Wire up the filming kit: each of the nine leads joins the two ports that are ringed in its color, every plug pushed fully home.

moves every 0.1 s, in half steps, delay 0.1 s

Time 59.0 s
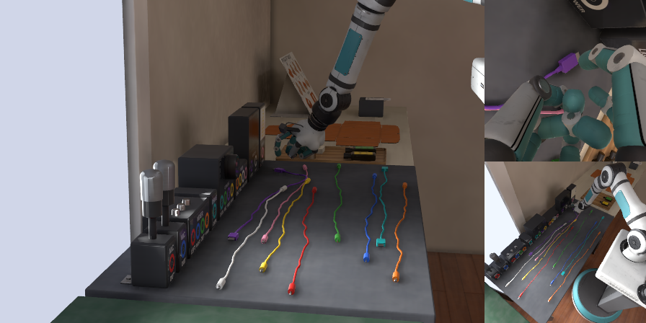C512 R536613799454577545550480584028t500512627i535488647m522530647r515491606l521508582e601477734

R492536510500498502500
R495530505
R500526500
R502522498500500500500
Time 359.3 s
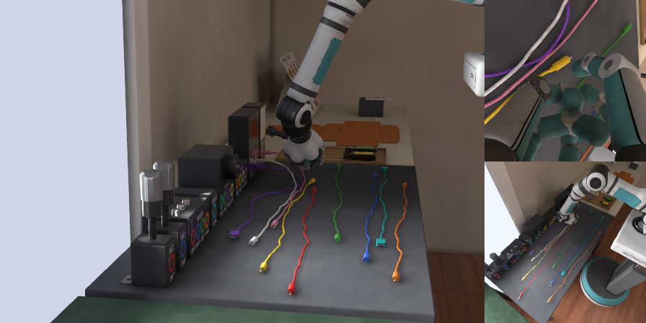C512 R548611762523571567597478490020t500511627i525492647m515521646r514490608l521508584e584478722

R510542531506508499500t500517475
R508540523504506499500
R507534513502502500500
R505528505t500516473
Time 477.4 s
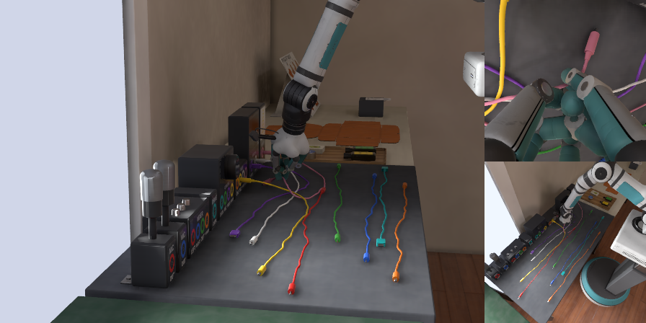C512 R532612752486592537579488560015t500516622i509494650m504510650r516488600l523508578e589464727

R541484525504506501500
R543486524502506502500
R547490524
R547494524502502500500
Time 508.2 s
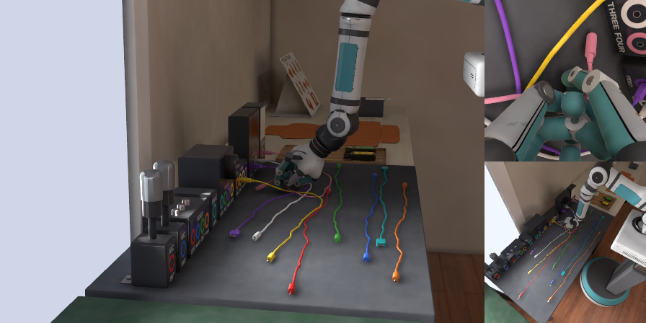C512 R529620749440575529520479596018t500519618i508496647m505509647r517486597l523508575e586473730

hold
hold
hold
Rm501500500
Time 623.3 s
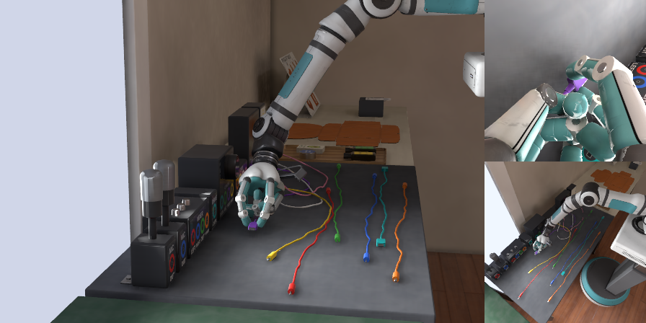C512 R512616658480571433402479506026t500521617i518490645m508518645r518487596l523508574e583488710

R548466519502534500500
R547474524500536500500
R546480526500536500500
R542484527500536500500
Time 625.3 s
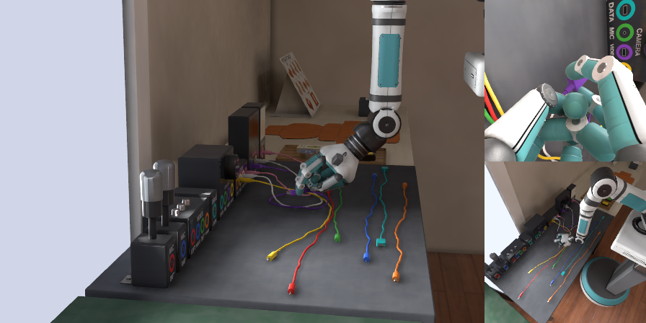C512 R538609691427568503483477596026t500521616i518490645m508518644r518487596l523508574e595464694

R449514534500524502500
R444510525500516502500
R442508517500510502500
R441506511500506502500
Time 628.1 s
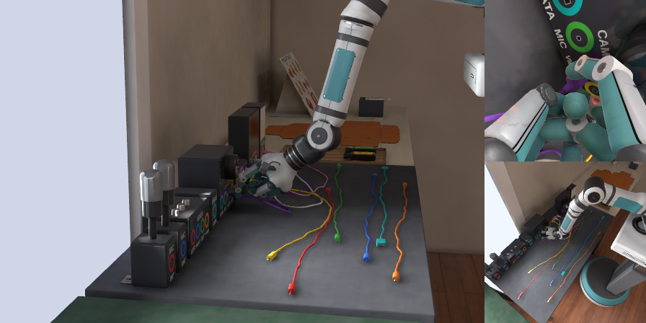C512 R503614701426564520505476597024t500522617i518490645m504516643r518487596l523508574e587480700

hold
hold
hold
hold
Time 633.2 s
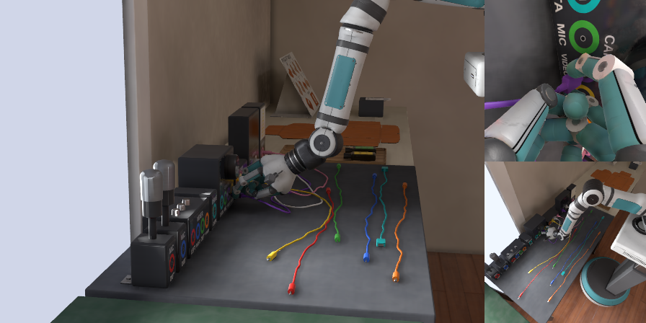C512 R502614703421557522492455589021t500522616i520489646m500510639r518487595l524508574e586483700

hold
R501498504
R513498502
R528498499
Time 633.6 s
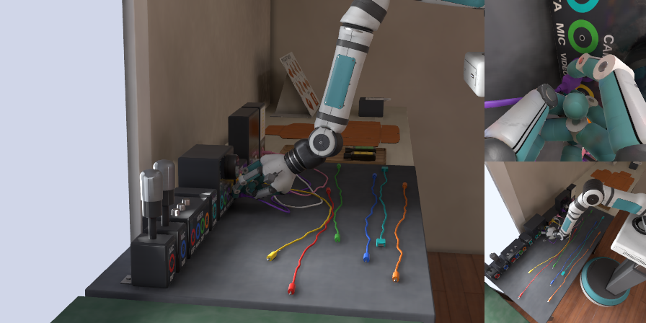C512 R502614704421557523493455589021t500522616i521490646m500510639r518487595l524508574e586482700

R540498495498498498500
R543500492497498494500
R545502489496496491500
R544504487494494489500
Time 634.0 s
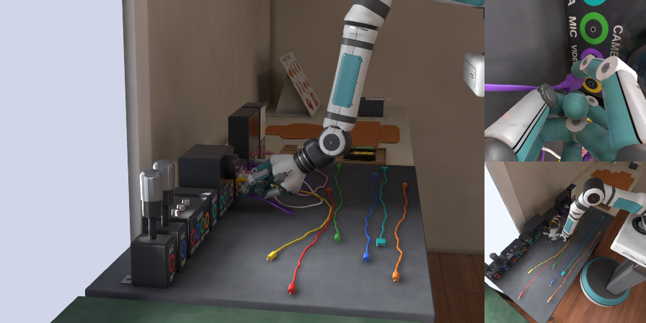C512 R510614702423560521491457590021t500522616i523493647m500510639r518487595l524508574e588479698

R544506487493492487500
R541510490493492485500
R533514492496492489500
R524518496497496493500
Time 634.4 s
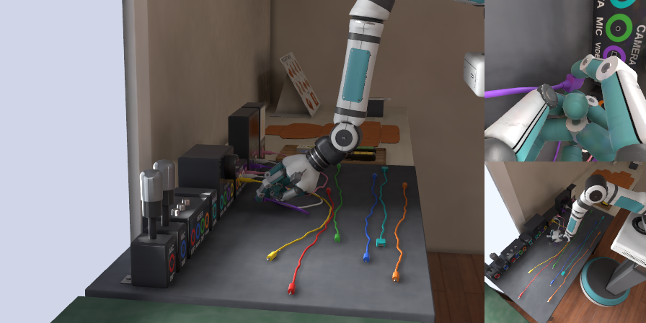C512 R519616699428568514482462591021t500522616i523493647m500510639r518487595l524508574e589475699

R512520498497498494500
R504518499
R502510502
hold
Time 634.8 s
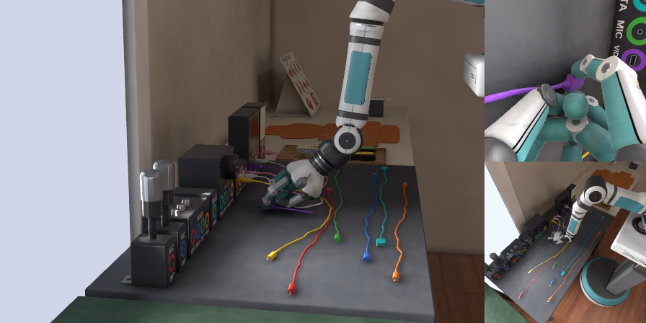C512 R521621698430570512479464591021t500522616i523493647m500510639r518487595l524508574e588478699

R502498502
hold
Ri512496500m506509502
Ri510497498m507508500
Ri509496498m508507499
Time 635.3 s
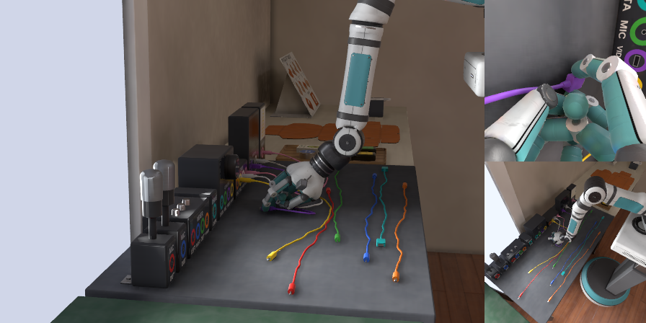C512 R521621698430570512479464591021t500522616i525493647m501511639r518487595l524508574e588478698

Ri510496499m508507499
Ri505498501m512511504
Ri502499501m513513507
Ri498500501m509508506
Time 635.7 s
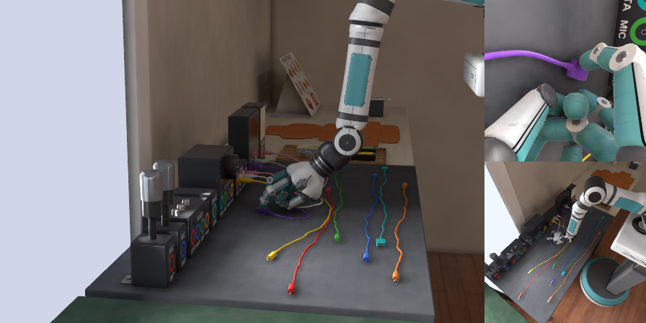C512 R521621698430570512479464591030t500522616i537488646m512522639r518487595l524508574e588478698

Rm505504504
hold
hold
hold
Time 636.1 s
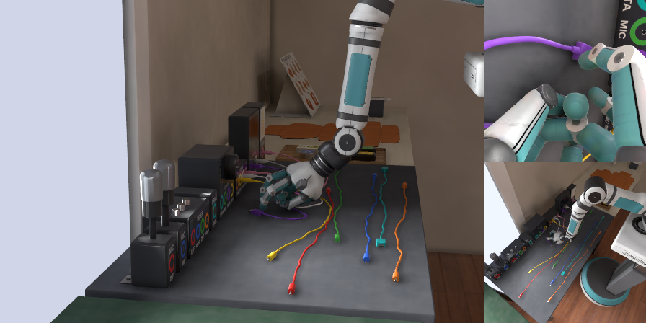C512 R521621698430570512479464591038t500522616i535488647m521530646r519487595l524508574e588478698

hold
R502480502
R502464500500504500500
R499466492496516501500
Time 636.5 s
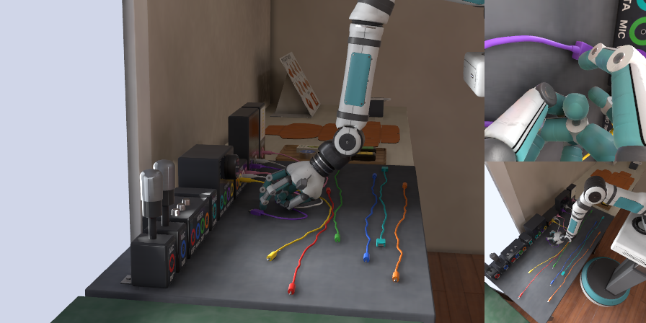C512 R521619698430570512479464591038t500522616i535488647m521530646r519487595l524508573e589475698

R495480485494526501500
R492490481494532501500
R494498481492534501500l497499520
R495502483492534501500
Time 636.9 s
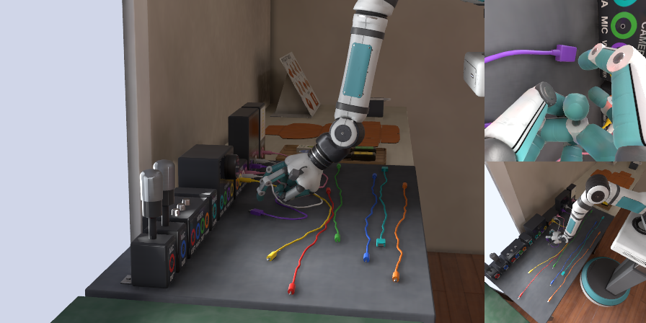C512 R519615695433571523498468595038t500521616i535488647m521530646r519487594l524508573e591474692

R495502483492534501500
R492502481493536503500
R492502481493536503500
R493502483494534503500l497499520
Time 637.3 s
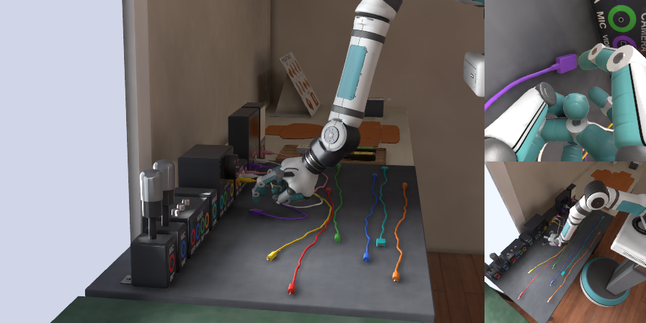C512 R518616691439571535523474594038t500521617i535488647m521530646r519487594l524508573e593479686

R493506485494530503500
R496512489494524503500
R499518492496518503500
R500522498
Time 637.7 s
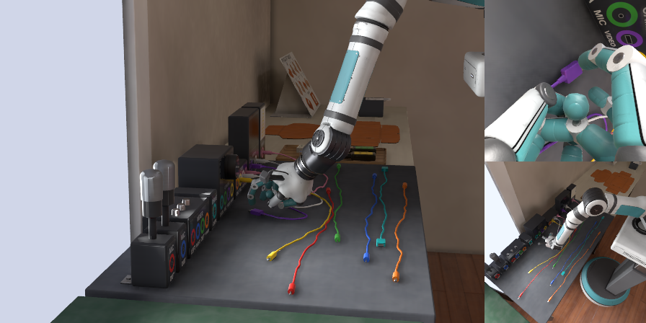C512 R516619688446572544543478588038t500522617i535488647m521530646r519487594l524508573e593485683

R502524502
R502514502
hold
hold
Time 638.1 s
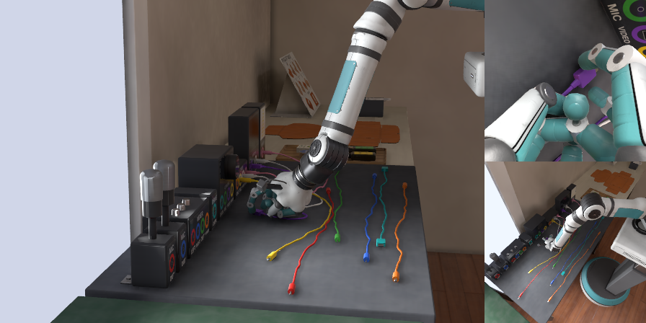C512 R516623688447571545545478587038t500522616i535488647m521530646r519487594l524508573e592488682

hold
R502498502
R504498501
hold
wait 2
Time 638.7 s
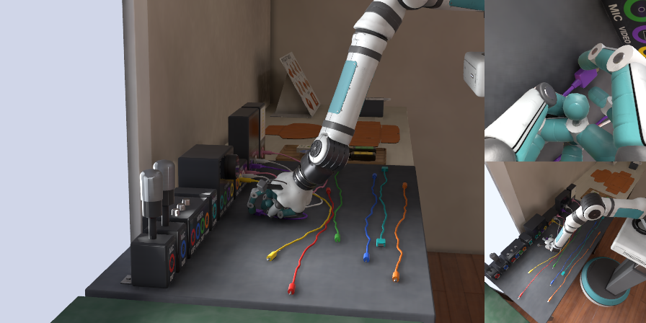C512 R517623688447571545545478587038t500522617i535488647m521530646r519487594l524508573e592488682

Ri489504501m494491502
Rm494491501
Ri488504500m493490500
Rm495493499
Ri493503498m495493498
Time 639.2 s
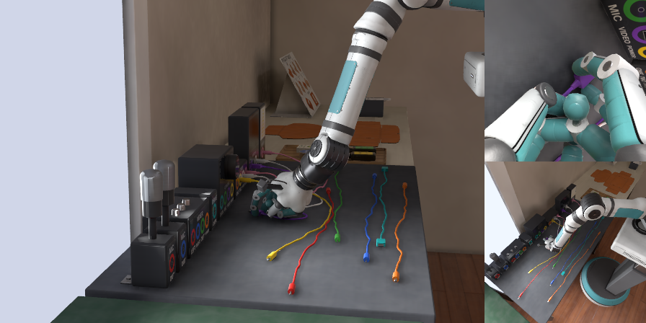C512 R516623688447571545545478587032t500522616i525491648m515522648r519487594l524508573e592488682

Ri491505496m494489497
Ri489506494m494487495
Ri487508493m494485494
Ri488509492m495483492
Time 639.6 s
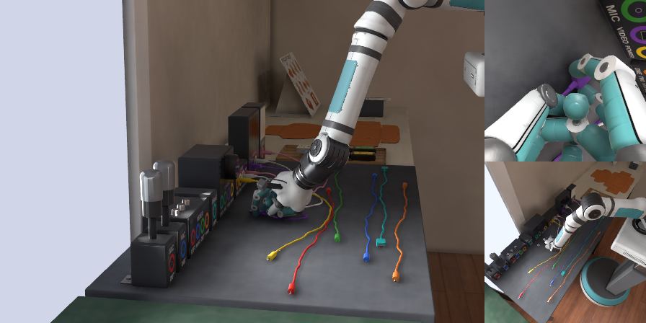C512 R516623688446571545545478587030t500522616i521491647m513520648r519487595l524508573e592488682

Ri489511493m496483491
hold
hold
R505500503
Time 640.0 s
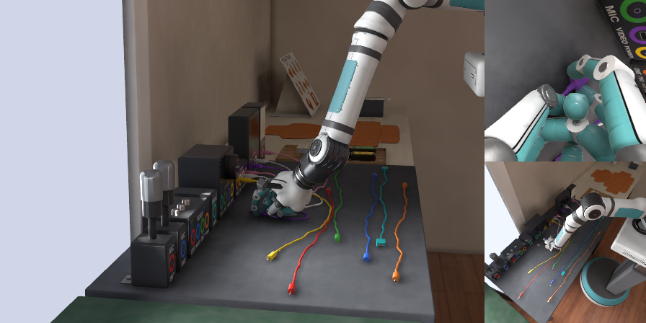C512 R516622688446571546545478587029t500523615i520491646m511519647r519487595l524508573e592488682

R510488510500498500500
R514474522500494500500
R520468539500490500500
R527470554500486502500
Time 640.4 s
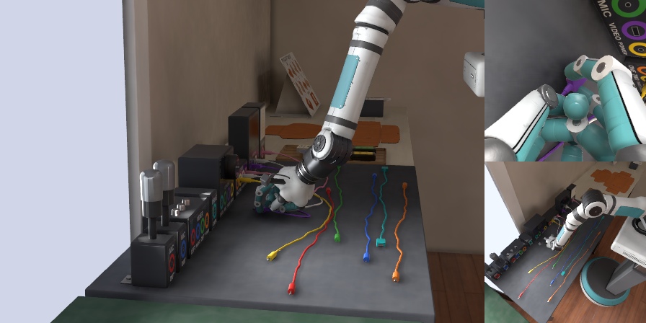C512 R519618692444571543541478589027t500523615i517490645m508518645r519487595l524508573e592481685

R525474558502482502500
R518476554503478504500
R499482537503472506500
R481490518503468506500
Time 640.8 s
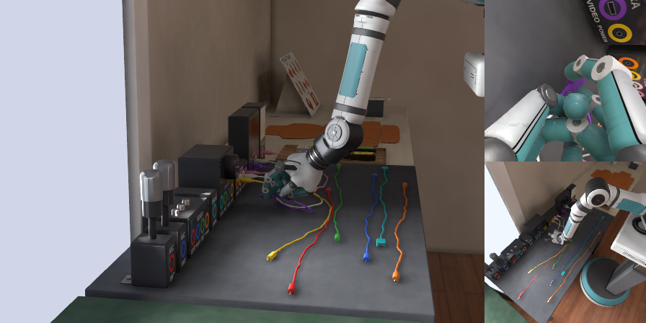C512 R521614703436569534526477594027t500523615i517490645m507517645r519487595l524508573e591474693

R465496500503466506500
R461502489503470506500
R467502486503476506500
R476500492501482504500
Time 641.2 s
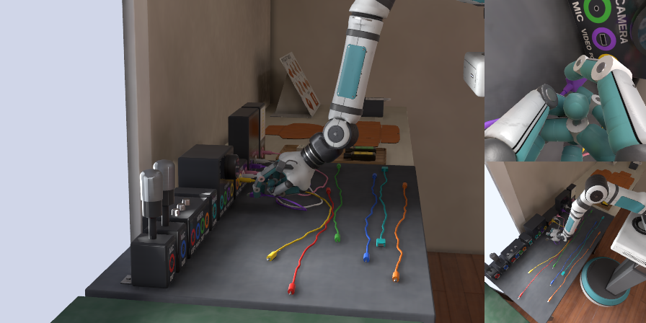C512 R514614701428566522508476597027t500523616i517489645m507517645r519487595l524508573e589475697

R487498496500490502500
R498498500
hold
hold
R489498504499500504500
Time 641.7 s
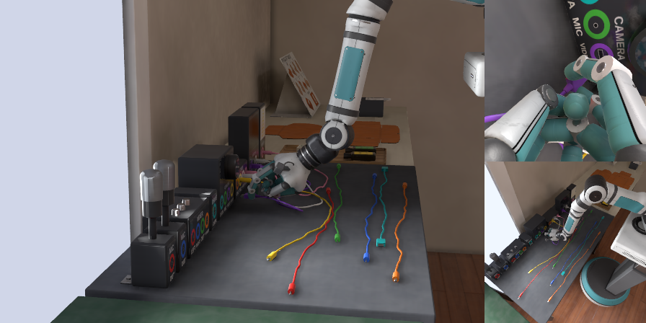C512 R511614700426565518502475597027t500523615i517489645m507517645r519487595l524508573e588476699

R475498509499498504500
R469498510499498504500
R473498509501498504500
R487498505
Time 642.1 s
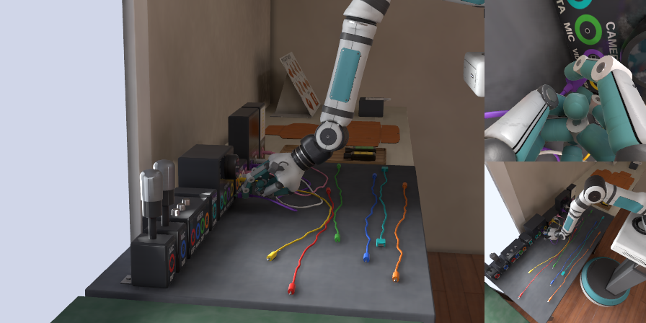C512 R506614701424563517502476597027t500523615i517489645m507517645r519487595l524508573e587479701

R498498502500500502500
hold
hold
R498498500
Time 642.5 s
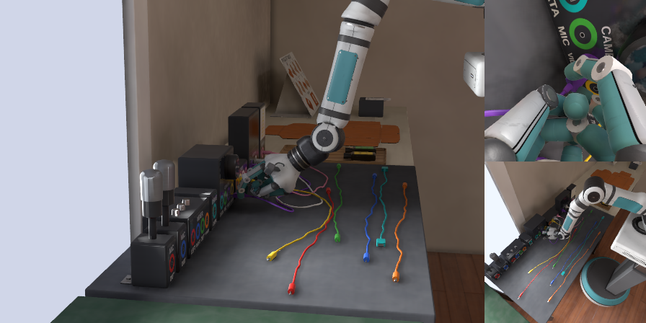C512 R505614702424562517502475597027t500523615i517489645m507517645r519487595l524508573e587480701

R498498498
R498498498
R498496500
hold
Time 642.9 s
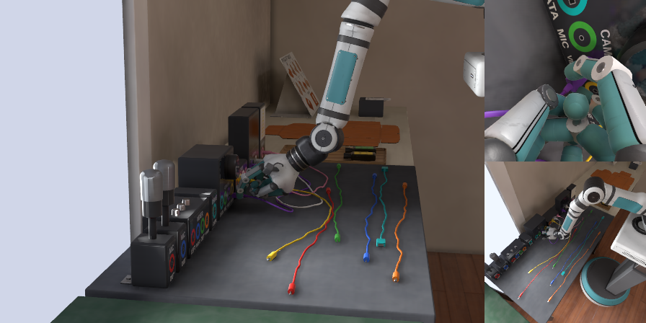C512 R504614701424562517502475597027t500523615i517489645m507517645r519487595l524508573e587480700

R498496502
R498498502
R499500504
R499500504
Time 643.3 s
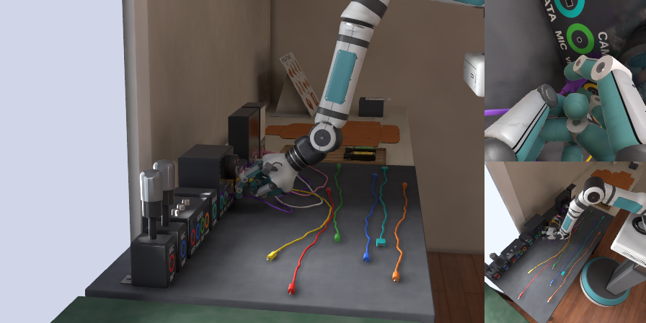C512 R503614701424562517502475597026t500523615i517489645m506517644r519487594l524508573e587480701

R498498502
R496498503
hold
hold
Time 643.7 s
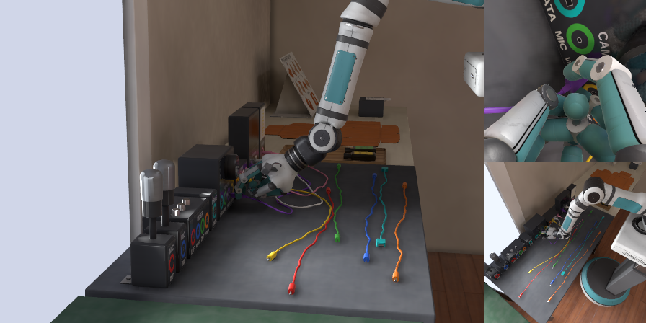C512 R503614701424562517502475597026t500523615i516489644m505516644r519487594l524508573e587480701

hold
hold
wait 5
R494496503
R491494504
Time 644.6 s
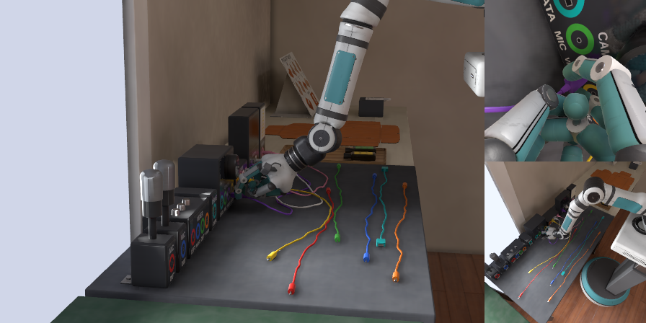C512 R503614701424562517502475597026t500523615i515489644m505516644r519487594l524508573e587480701

R487494505
R483494505
hold
hold
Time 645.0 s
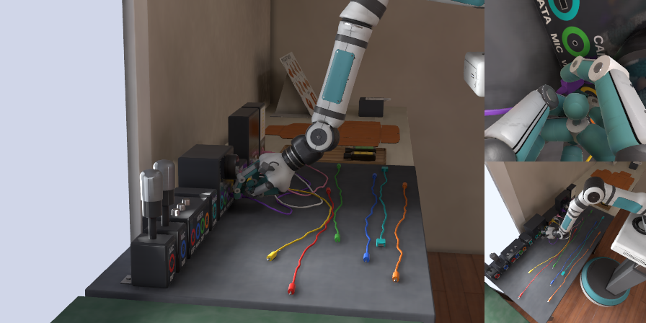C512 R501614702424562517501475597025t500523615i513488643m502515642r519487595l524508573e586481701

R496496503i515510505m522506508
R500496502i520511507m526509509
R500496502i523510507m527509508
Ri520511504m525505503
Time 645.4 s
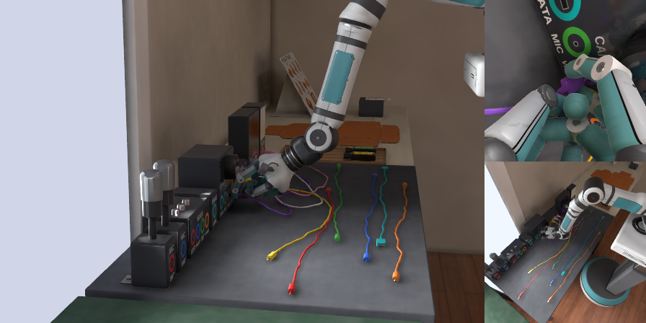C512 R501615701424562517501475597034t500523615i523490648m518523649r519487594l524508573e586481701

Ri515513500m512498499
Ri505514496m509497499
hold
Ri507510499m505501501
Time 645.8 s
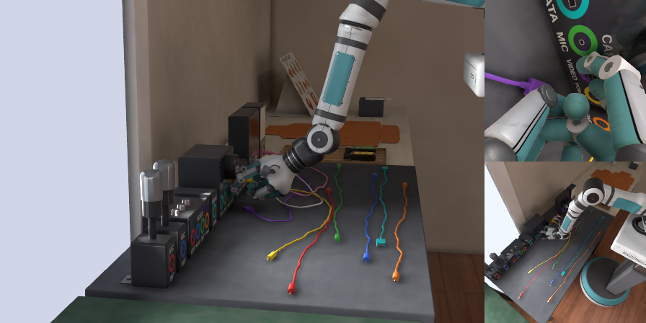C512 R502615701424562518501474596038t500523615i527495648m528521649r519487594l524508573e586481701

R501486504i512507501
R514486501i514505502m505503501
R528488499494504501500i507510499m508499499
R536490495496508499500
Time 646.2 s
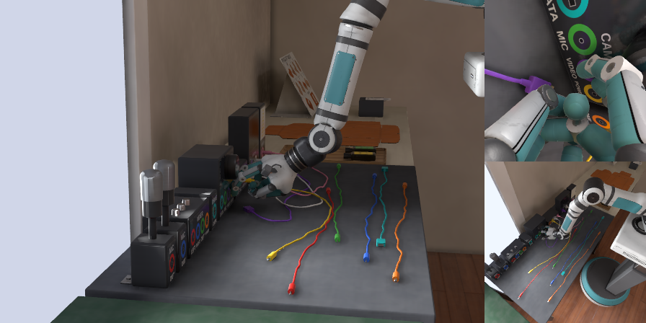C512 R504614701423562518501474597041t500523615i531498648m533522650r519487594l524508573e587479700

R539492493497516494500i502508498
R543494490496524491500i501504498
R541492490494528489500
R537490491494530491500i501501499
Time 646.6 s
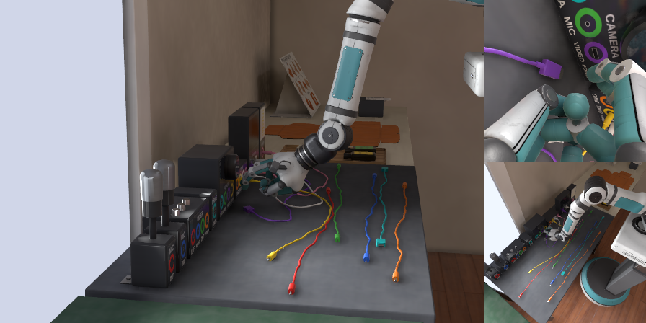C512 R511613700428565524511476596043t500523615i534507646m538521649r519487594l524508573e589476696

R531492492496526491500m500499500
R524494496497520493500
R514494499497512496500l497499520
R506496501500506498500
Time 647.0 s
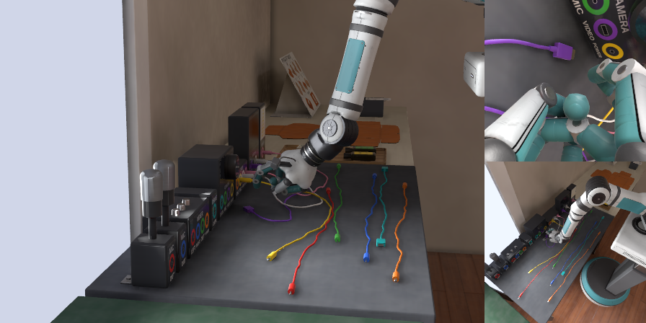C512 R518612698438571535528479593043t500522615i535507645m538521649r519486594l524508573e592473691

hold
hold
Ri503499500m500502499
Ri504485502m489510499l497499520
